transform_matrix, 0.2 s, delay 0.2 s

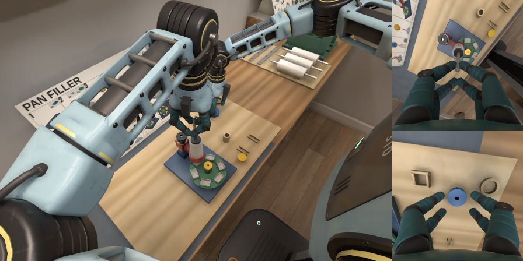R 529 -183 53, 0 0 -100, 13 -99 0, 45, tips 18 -31 131, 19 31 131, -19 31 131, -19 -31 131. L 409 65 256, 3 0 -100, -87 -50 -3, 2, tips 19 9 130, 19 -9 131, -19 -5 130, -19 5 130. Base. Camera 204 262 608, 43 -43 -79, -74 -67 -3
right matrix: 0.991 0.132 0.001 0.529 0.132 -0.991 0.004 -0.183 0.002 -0.004 -1.000 0.053; gripper: 0.045; thumb: 0.018 -0.031 0.131; index: 0.019 0.031 0.131; middle: -0.019 0.031 0.131; ring: -0.019 -0.031 0.131
left matrix: 0.498 -0.867 0.032 0.409 -0.867 -0.498 -0.002 0.065 0.017 -0.027 -0.999 0.256; gripper: 0.002; thumb: 0.019 0.009 0.130; index: 0.019 -0.009 0.131; middle: -0.019 -0.005 0.130; ring: -0.019 0.005 0.130
base: 0.000 0.000 0.000

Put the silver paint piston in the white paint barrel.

right matrix: 0.991 0.132 0.001 0.529 0.132 -0.991 0.003 -0.183 0.002 -0.003 -1.000 0.053; gripper: 0.046; thumb: 0.018 -0.030 0.131; middle: -0.019 0.032 0.131
left matrix: 0.498 -0.866 0.032 0.409 -0.867 -0.499 -0.002 0.065 0.017 -0.027 -0.999 0.242; gripper: 0.000; thumb: 0.019 -0.006 0.123; index: 0.019 0.016 0.116; middle: -0.019 0.014 0.118; ring: -0.019 -0.015 0.118
